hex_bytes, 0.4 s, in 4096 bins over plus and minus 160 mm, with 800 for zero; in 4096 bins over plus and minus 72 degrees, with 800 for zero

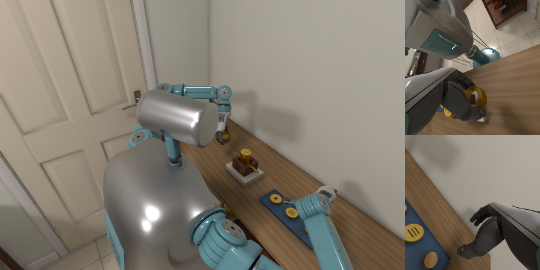R 402 709 524, 28 94 17, 66 -32 68, 65, tips 15 7 125, 21 87 125, 4 86 125. L 85 699 941, 26 95 19, 38 -28 88, 50, tips 15 -14 124, 22 -78 125, 3 -80 125. Base. Camera 1676, -2 59 81, 100 3 0

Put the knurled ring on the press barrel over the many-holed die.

8008008008008008005408008008008008008008008008003E57A67268BE877546A17800800800800800800800800800800800800
